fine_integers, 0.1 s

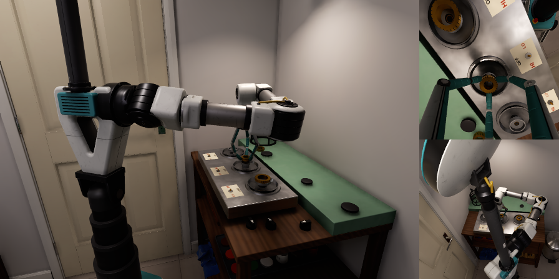R 437 -419 913, 1 -2 -100, 48 88 -1, 38, tips 0 -26 199, 20 12 199, -23 13 199. Base. Camera -545 -603 1335, 89 32 -32, 33 -94 -3
43726,-41858,91313,7672,30273,-206,3816,0,-2601,19871,2046,1216,19892,-2306,1336,19915,0,0,0

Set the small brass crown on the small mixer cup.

43611,-41886,90468,7673,30273,-207,2355,0,-1480,19613,786,394,19490,-889,353,19514,10,-17,0
